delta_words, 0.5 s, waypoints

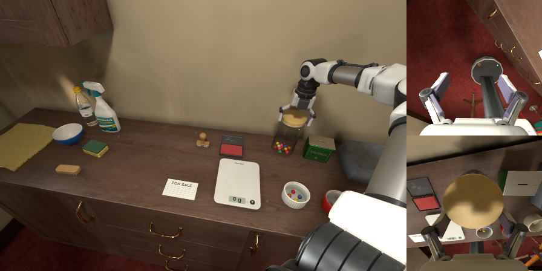R 368 479 627, 0 100 0, 95 0 -30, 95. L -493 355 195, 0 100 0, 83 0 56, 96. Camera 663, 0 66 75, 100 0 0

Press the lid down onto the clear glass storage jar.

R down 13 close 10 L right 0 tipaway 0
